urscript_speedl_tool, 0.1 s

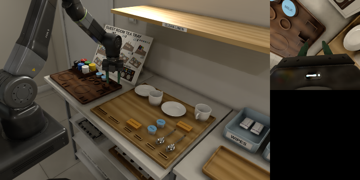R -101 530 956, -1 100 0, 100 1 -2, 49. Base. Camera 1459, 2 52 85, 100 -4 0

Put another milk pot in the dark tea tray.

speedl(in_tool([-0.212, 0.126, 0.003, -0.02, 0.04, 0.00]), a=5)
rq_move(135)
set_base([0.000, 0.000, 0.00])
